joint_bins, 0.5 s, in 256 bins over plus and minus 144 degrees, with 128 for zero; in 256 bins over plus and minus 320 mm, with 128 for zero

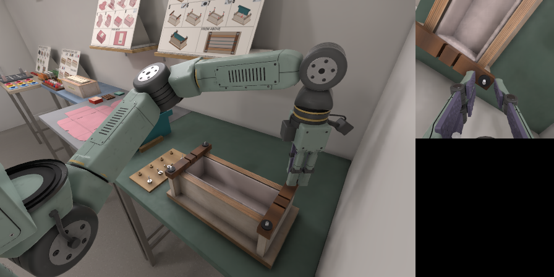R joints -17 113 80 93 66 99 -25, 644 -281 145, 0 1 -100, 81 58 0, 30. Torso joints 618. Base. Camera 252 -349 478, 64 55 -54, 62 -78 -5

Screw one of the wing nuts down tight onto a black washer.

117 130 124 133 124 128 118 54 128 128 128 128
